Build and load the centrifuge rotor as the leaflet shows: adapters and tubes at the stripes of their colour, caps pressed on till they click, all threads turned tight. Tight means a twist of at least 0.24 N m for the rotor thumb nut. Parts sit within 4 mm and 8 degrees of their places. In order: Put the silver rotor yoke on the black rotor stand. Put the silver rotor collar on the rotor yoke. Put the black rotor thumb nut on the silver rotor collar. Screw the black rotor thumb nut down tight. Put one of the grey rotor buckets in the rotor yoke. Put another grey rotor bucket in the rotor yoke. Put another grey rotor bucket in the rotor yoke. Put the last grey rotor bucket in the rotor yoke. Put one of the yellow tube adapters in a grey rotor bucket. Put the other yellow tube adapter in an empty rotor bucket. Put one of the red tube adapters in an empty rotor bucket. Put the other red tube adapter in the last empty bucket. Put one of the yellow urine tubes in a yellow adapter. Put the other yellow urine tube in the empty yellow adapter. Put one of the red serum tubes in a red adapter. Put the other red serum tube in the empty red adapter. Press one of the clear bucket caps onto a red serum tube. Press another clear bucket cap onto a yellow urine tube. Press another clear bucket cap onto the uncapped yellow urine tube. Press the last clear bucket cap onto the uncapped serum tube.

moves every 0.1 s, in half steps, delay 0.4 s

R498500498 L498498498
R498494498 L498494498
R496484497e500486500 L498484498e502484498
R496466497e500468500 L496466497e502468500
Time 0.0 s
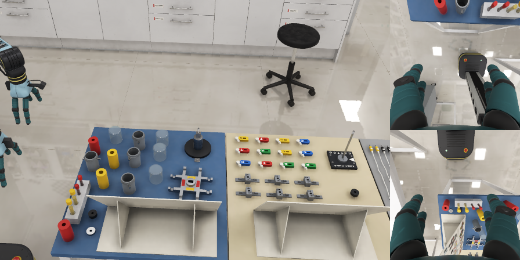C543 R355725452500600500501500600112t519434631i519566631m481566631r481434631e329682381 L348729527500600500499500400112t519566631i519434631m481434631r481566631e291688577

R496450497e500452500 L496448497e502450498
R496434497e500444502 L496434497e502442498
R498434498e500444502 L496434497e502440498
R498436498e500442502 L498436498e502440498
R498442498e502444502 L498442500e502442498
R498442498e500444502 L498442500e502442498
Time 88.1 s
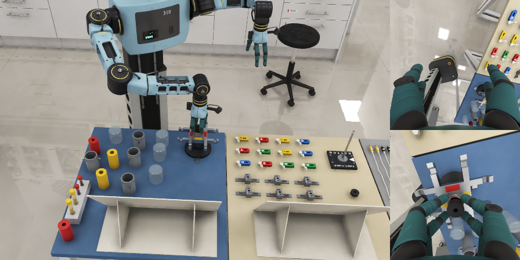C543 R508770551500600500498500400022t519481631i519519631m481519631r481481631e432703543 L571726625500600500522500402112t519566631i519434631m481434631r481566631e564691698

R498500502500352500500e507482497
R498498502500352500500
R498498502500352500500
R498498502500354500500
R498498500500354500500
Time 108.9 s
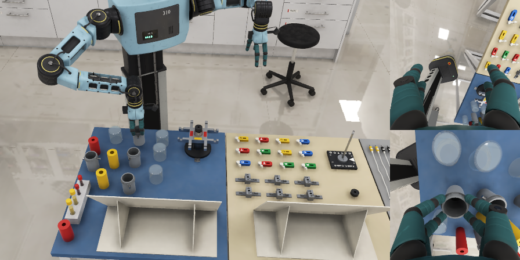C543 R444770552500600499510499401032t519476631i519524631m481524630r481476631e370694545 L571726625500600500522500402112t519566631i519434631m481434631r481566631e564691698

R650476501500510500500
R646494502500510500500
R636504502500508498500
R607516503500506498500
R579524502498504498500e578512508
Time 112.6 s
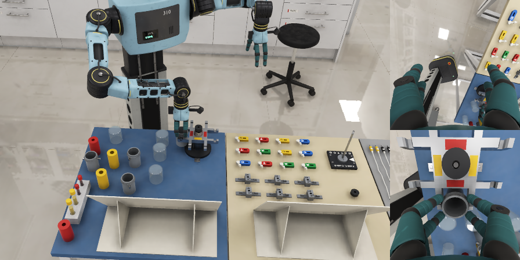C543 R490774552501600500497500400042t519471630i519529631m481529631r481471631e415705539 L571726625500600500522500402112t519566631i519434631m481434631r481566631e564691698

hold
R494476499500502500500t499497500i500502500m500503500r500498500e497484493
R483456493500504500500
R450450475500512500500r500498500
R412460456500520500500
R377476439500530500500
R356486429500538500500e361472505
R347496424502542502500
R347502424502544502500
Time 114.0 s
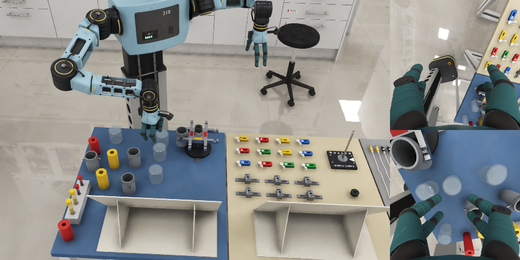C543 R455767534502600500466501406047t518468630i519531631m481531631r481469631e380696540 L571726625500600500522500402112t519566631i519434631m481434631r481566631e564691698

hold
hold
hold
hold
hold
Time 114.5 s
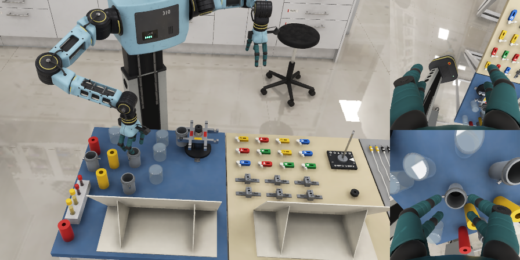C543 R440775527501600500453501412047t518468630i519531631m481531631r481469631e370695545 L571726624500600500522500402112t519566631i519434631m481434631r481566631e564691698

hold
R502500500
hold
hold
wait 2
R498516502
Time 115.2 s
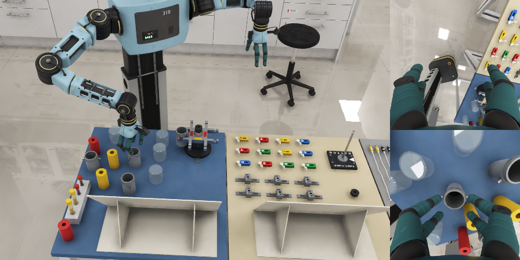C543 R440775526500600500453500412047t518468630i519531631m481531631r481469631e370695545 L571726625500600500522500402112t519566631i519434631m481434631r481566631e564691698

R497534504
R499544504e515512495
R499544504
R498530502
R498516502500500500500
hold
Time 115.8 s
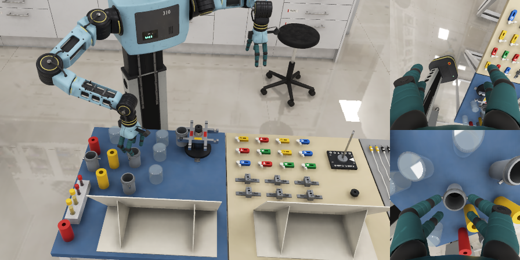C543 R441778526500600500453500412047t518468630i519531631m481531631r481469631e371697545 L571726625500600500522500402112t519566631i519434631m481434631r481566631e564691698

hold
hold
Rt500504500i500495500m500496500r500505500
hold
Rm500496500
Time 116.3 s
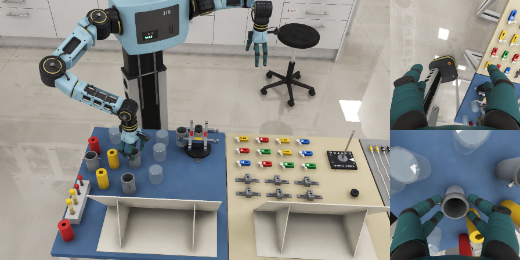C543 R441783527500600500453500412047t518468630i519531631m481531631r481469631e372698545 L571726625500600500522500402112t519566631i519434631m481434631r481566631e564691698

Rt500504500i500501500m500496500r500505500
Ri500501500m500496500r500499500
Rt500504500m500501500r500499500
Rt500502500i500494499m500495499r500506499
Rt500503499i500490498m500492498r500510498
R498498500
R498494502t500505499i500491498m500491498r500509498
R498482502t500505499i500491498m500491498r500510497
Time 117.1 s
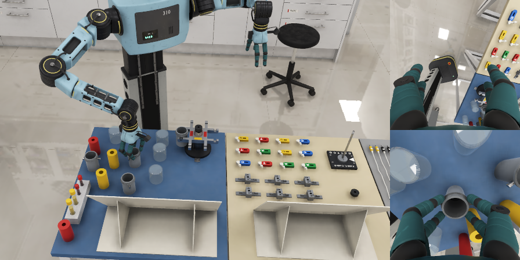C543 R441783527500600500453500412038t518474631i519528631m481527631r481473631e372698545 L571726625500600500522500402112t519566631i519434631m481434631r481566631e564691698

R500464502500498500500t500506499i500490498m500490498r500511497
R500436502500496500500t500507499i500488498m500489498r500513497
R498404502500492500500t500508498i500487497m500488497r500514496
R504376503500490500500t500508498i500486496m500486496r500515496
R513358504500486500500t500509497i500485495m500485495r500516495
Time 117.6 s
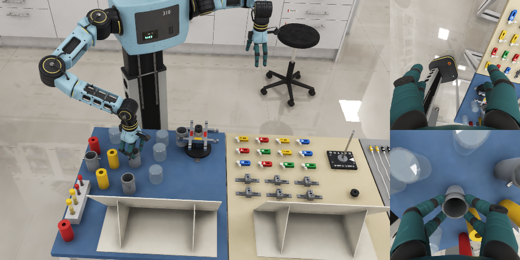C543 R441780527500600500453500412033t518476630i519525630m481524630r481476630e372697545 L571726624500600500522500402112t519566631i519434631m481434631r481566631e564691698

R538356513500484500500t500508498m500485496e517460483
R569370521500482502500
R602398531502480502500
R629432537502480502500
R645462542502480500500
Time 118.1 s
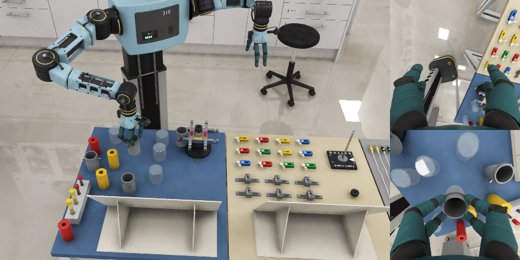C543 R444755527501600500460500408032t519476630i519524631m481524630r481477631e369690545 L571726625500600500522500402112t519566631i519434631m481434631r481566631e564691698

R652482546500478500500e649504462
R654492548500478498500e655500475
R654496548498478498500
R654496548498478498500
R654498546498480498500
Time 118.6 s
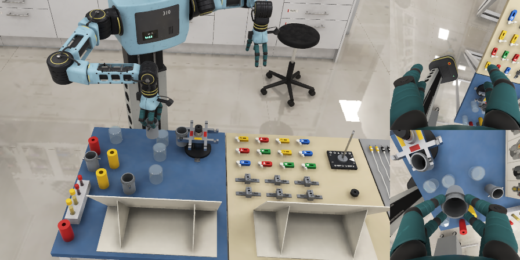C543 R467744534499600500472500404032t519476630i519524631m481524631r481477631e391689536 L571726624500600500522500402112t519566631i519434631m481434631r481566631e565691698

R654500546498480498500
R654506546499482496500
R646520545499482496500
R631540540499484496500
R602556531499486496500e602518567
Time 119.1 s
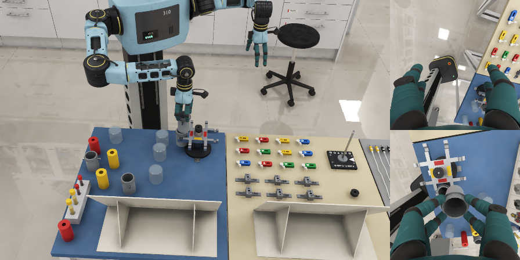C543 R499743543498600500487500401032t519476630i519524631m481524631r481477631e423689536 L571726625500600500522500402112t519566631i519434631m481434631r481566631e564691698

R566566520e568518551
R533558510499494496500e537516531
Re516514515
R500516500
hold
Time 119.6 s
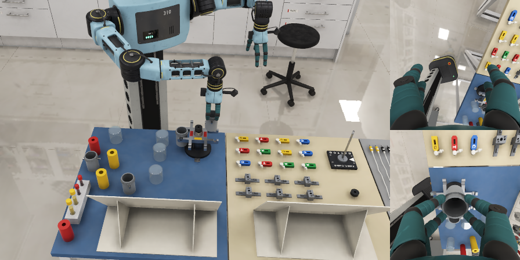C543 R524751550499600501497501400032t519476630i519524631m481524631r481477631e448692549 L571726625500600500522500402112t519566631i519434631m481434631r481566631e564691698

hold
hold
R498518500498500500500
R498536500
R498554500498500500500
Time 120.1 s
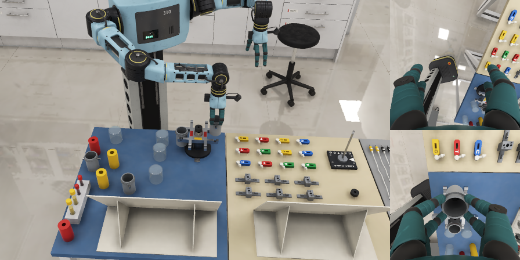C543 R526756550500600500498500400032t519476630i519524631m481524631r481477631e449693551 L571726625500600500522500402112t519566631i519434631m481434631r481566631e564691698

R498560502
R498562502
R497560504
R496554501
R496542499
R496526501
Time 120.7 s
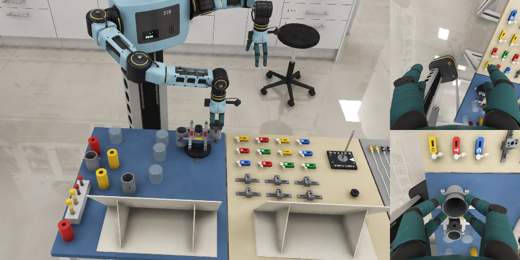C543 R526765550500600500498500400032t519476630i519524631m481524631r481477631e450698553 L571726625500600500522500402112t519566631i519434631m481434631r481566631e564691698

hold
hold
hold
hold
hold
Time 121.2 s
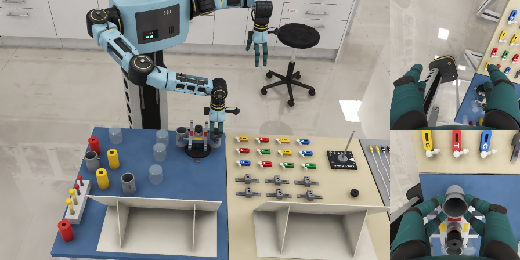C543 R526774550500600499498499400032t519476630i519524630m481524630r481477631e451702555 L571726625500600500522500402112t519566631i519434631m481434631r481566631e564691698

R498498502t500504499i500492498m500492498r500508498
Rt500501500i500499500m500501500r500500499
Rt500498500i500502500m500502500r500498500
Rt500496500i500503500m500504500r500497500
hold
Ri500502500r500498500
hold
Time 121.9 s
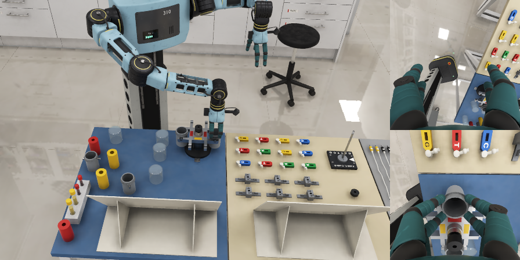C543 R526775550500600499498499400034t519475630i519526631m481525631r481475630e451702556 L571726625500600500522500402112t519566631i519434631m481434631r481566631e564691698

Rm500501500r500498500
Rt500499500i500501500
Ri500501500m500501500r500498500
hold
Ri500501500
Rt500499501
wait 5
R496498499
hold
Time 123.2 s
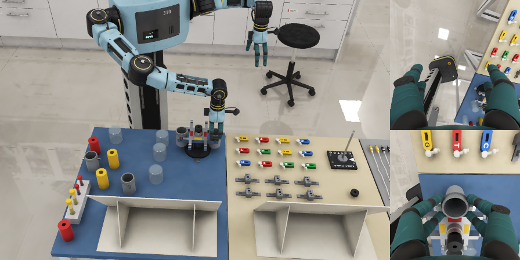C543 R526775550500600499498499400043t519470631i519529631m481529631r481471630e451702556 L571726625500600500522500402112t519566631i519434631m481434631r481566631e564691698

hold
R496476501t500498500i500502501m500503501r500498501
R492452499
R474424487500498500500i500502500m500502500e473462461
R450414471500496500500r500499500
R418424449500494500500
R393442430500492500500
R373466416502490502500
R365482413502490502500e380484446
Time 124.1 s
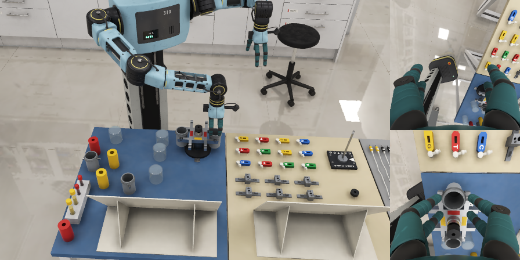C543 R523765549500600499499499400047t519468631i519531631m481531631r481469631e447698550 L571726625500600500522500402112t519566631i519434631m481434631r481566631e564691698

R362494410502488502500
R362498410502488502500
R362500410502488502500
R362500410502488502500
R360502410502488502500e391488497
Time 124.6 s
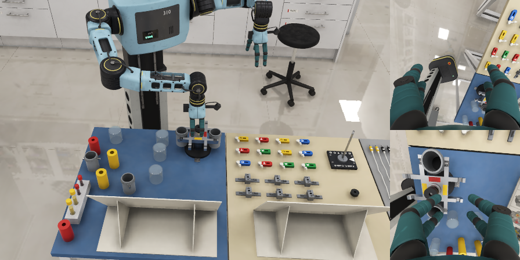C543 R500758533501600499506499400047t519468631i519531631m481531631r481469631e423693537 L571726625500600500522500402112t519566631i519434631m481434631r481566631e564691698

R362500410502488502500e396484504
R362500410500488500500e403486509
R364502410500488500500e410488514
R364510410500490500500
R369524414500490502500
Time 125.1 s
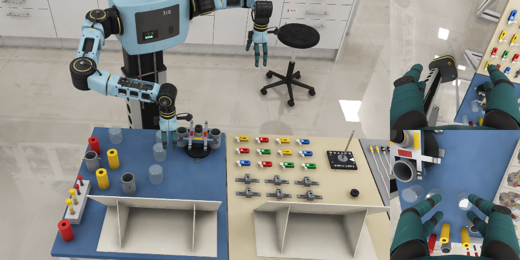C543 R473758514501600500514500401047t519468631i519531631m481531631r481469631e399692535 L571726625500600500522500402112t519566631i519434631m481434631r481566631e564691698

R383550426500492502500
R407572441500492502500
R438582462
R465576479498496502500
R485554493
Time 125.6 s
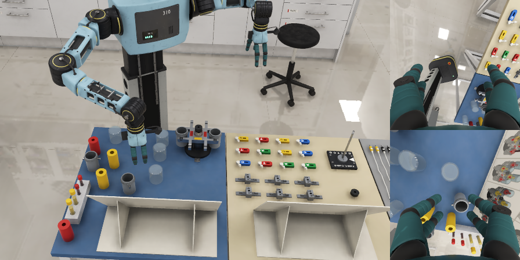C543 R447761497501600500522500402047t519468631i519531631m481531631r481469631e384691538 L571726625500600500522500402112t519566631i519434631m481434631r481566631e564691698

R494528499498498500500
R498510502
hold
hold
hold
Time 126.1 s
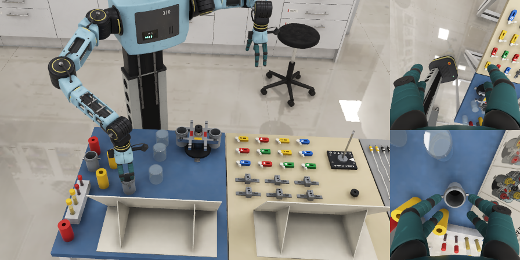C543 R439774491500600500525500403047t519468631i519531631m481531631r481468631e384695539 L571726624500600500522500402112t519566631i519434631m481434631r481566631e564691698

hold
hold
R502498502
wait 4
R500518502
R500536502
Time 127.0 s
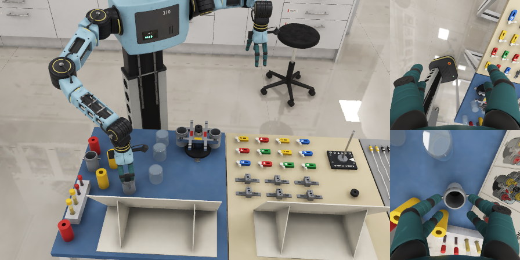C543 R439775492500600500525500403047t519468631i519531631m481531631r481468631e384696539 L571726625500600500522500402112t519566631i519434631m481434631r481566631e564691698

R500546502
R498544502e519510495
R498528502500500500500e513506498
R498514502
hold
hold
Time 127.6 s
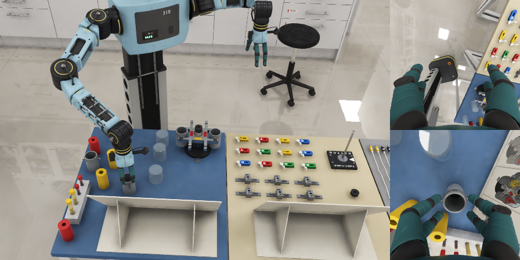C543 R439780492500600500525500403047t519468631i519531631m481531631r481468631e386698539 L571726625500600500522500402112t519566631i519434631m481434631r481566631e564691698

hold
Rt500505500i500495500m500495500r500505500
hold
Rt500505500r500505500
Rt500501500i500495500m500495500r500505500
Rt500503499i500496499m500496499r500504499
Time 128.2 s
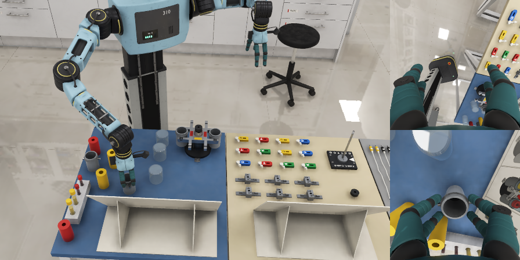C543 R439783492500600500525500403047t519468631i519531631m481531631r481469631e387698539 L571726625500600500522500402112t519566631i519434631m481434631r481566631e564691698

Rt500506498i500492498m500492498r500508498
R498498502
R498494502t500506499i500492498m500492498r500509498
R498482502t500506499i500491498m500491498r500509498
R500464502500498500500t500506499i500490498m500489498r500510498
R500434502500492500500t500507498i500488497m500488497r500511497
R500402502500484500500t499508498i500487497m500487497r500512497
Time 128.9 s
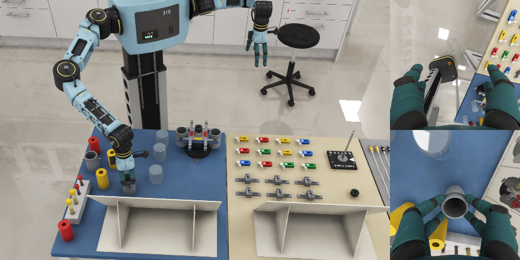C543 R439782492500600500525500403034t519475630i519525630m481525630r481475631e386698539 L571726625500600500522500402112t519566631i519434631m481434631r481566631e564691698

R503374507500478500500t499509498i500486496m500486496r500514496
R510354514500472500500
R528354536500466500500e484446497
R550368560502462500500
R572398586502458500500
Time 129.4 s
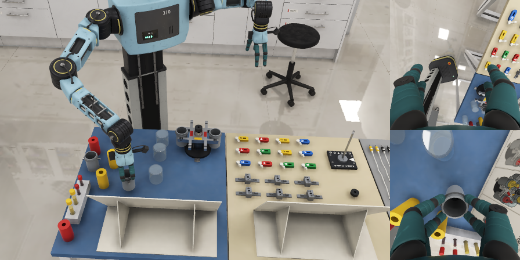C543 R439769492500600500531500405032t519476630i519524630m481524631r481476631e382693539 L571726625500600500522500402112t519566631i519434631m481434631r481566631e564691698

R591434606502456500500
R603464618502454500500
R608484625502452500500
R609492627502452500500e577500479
R609496627502452500500
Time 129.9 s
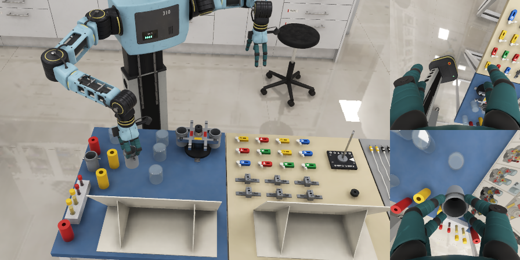C543 R448746501500600500552499414032t519476630i519524630m481524630r481476631e381685538 L571726625500600500522500402112t519566631i519434631m481434631r481566631e564691698

R609498627500452500500
R609498627500452498500
R609498627502452498500
R607498627502454498500e619502503
R607500627502456498500
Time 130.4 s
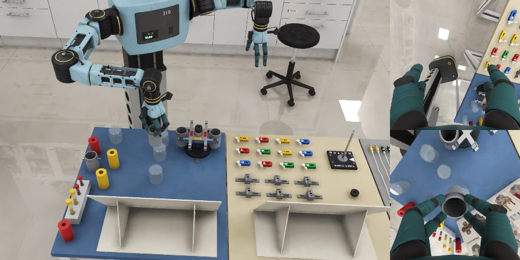C543 R470743525499600500577500436032t519476630i519524630m481524630r481476631e396685534 L571726625500600500522500402112t519566631i519434631m481434631r481566631e564691698

R605506627500460498500
R600520620500462498500
R590540610500466498500
R572556586500472498500
R547566557500480498500
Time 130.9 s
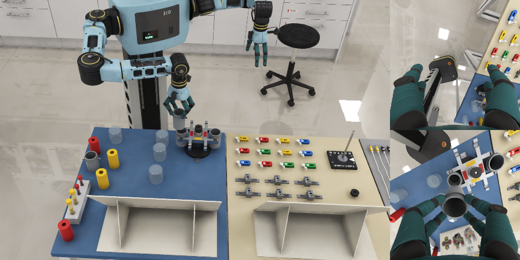C543 R492743550499600500593501463032t519476630i519524630m481524630r481476631e420686535 L571726625500600500522500402112t519566631i519434631m481434631r481566631e564691698

R523558531500488498500
R506538513
Ri500485496m500485496r500514496
R498504502500498498500
hold
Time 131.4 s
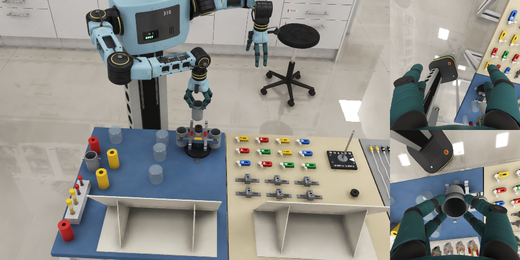C543 R508753568499600500599501483032t519476630i519524630m481524630r481476631e437692542 L571726625500600500522500402112t519566631i519434631m481434631r481566631e565691698

hold
hold
hold
hold
R496498499
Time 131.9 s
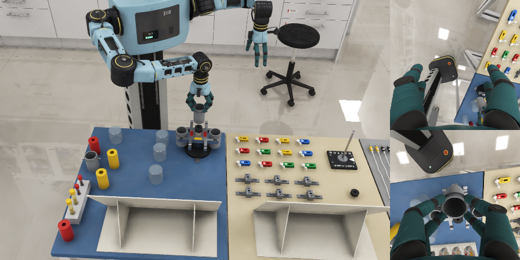C543 R509756569500600500599500485032t519476630i519524631m481524631r481476631e437693543 L571726625500600500522500402112t519566631i519434631m481434631r481566631e564691698

R494498499
hold
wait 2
R498516502e504502503
R498536502e505508505
R498552502
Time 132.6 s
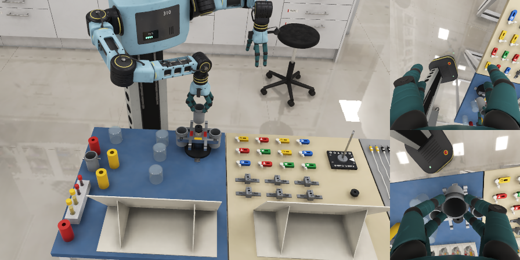C543 R508756569500600500599500485032t519476630i519524631m481524631r481476631e437693542 L571726625500600500522500402112t519566631i519434631m481434631r481566631e565691698

R498560500
R498562500
R498562502
R498552502
R498542502
R496526501
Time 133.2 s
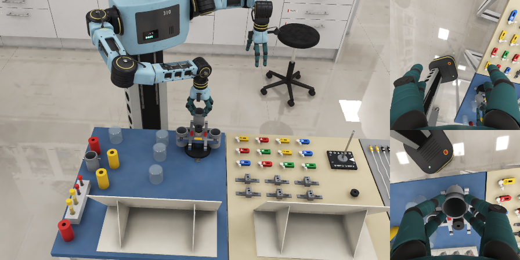C543 R508766569500600500599500485032t519476630i519523631m481524631r481476631e437697544 L571726625500600500522500402112t519566631i519434631m481434631r481566631e564691698

hold
R496504501
hold
hold
Rt500505499i500493498m500492498r500507499
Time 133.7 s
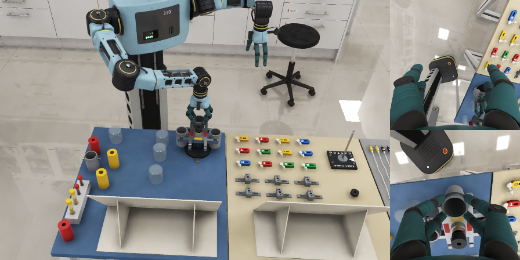C543 R508774569500600500599500485032t519476630i519524631m481524631r481477630e438701545 L571726625500600500522500402112t519566631i519434631m481434631r481566631e564691698

Rt500501500i500501500m500501500r500501500
Rt500498500i500502500m500502500r500498500
Rt500496500i500503500m500503500r500496500
R498500502i500502500
hold
Rm500501500
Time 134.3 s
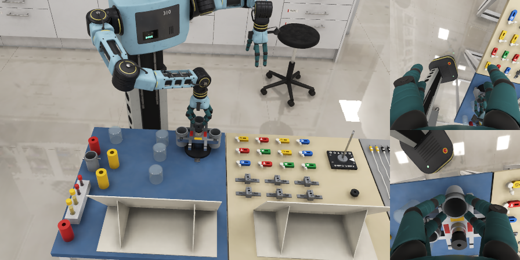C543 R508774569500600500599500486035t519475631i519526631m481526631r481476631e438701545 L571726625500600500522500402112t519566631i519434631m481434631r481566631e564691698

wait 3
R496478499t500497500i500503500m500503500r500497500
R486458499i500504500
R452450495r500497500
R414458493500498500500
R376474488500496500500t500499501e396478455
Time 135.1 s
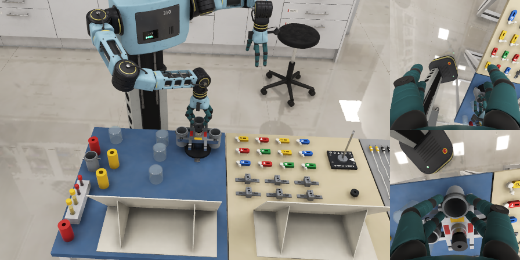C543 R508774569500600500599500485041t519471630i519528631m481529631r481472631e438701545 L571726625500600500522500402112t519566631i519434631m481434631r481566631e564691698

R354486486r500499501e378476458
R342494486500494502500
R340498485500494502500
R338500485502492502500
R338500483502492502500
